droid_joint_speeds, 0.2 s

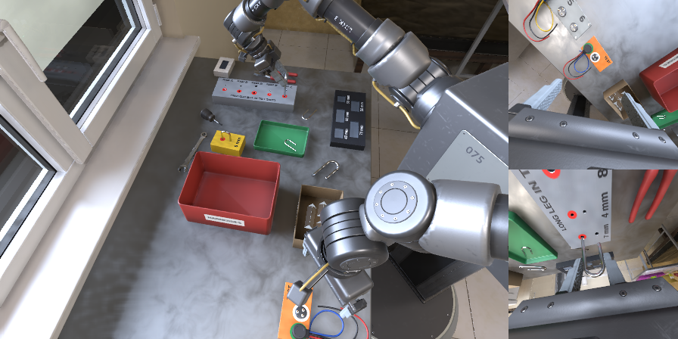R joints -38 127 -41 86 -41 61 -56, 168 -677 111, -49 37 -79, -60 -80 0, 38. L joints 144 -9 -132 100 -29 45 -156, 457 -17 258, 0 0 -100, 0 -100 0, 110. Torso joints 650. Camera 623 72 846, -22 -51 -83, -90 44 -4

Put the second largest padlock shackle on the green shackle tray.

[0.51, 0.18, -0.22, 0.37, 0.06, -0.39, -0.12, 1.00, 0.00, 0.00, 0.00, 0.01, 0.00, 0.00, 0.00, 0.00, 0.000]
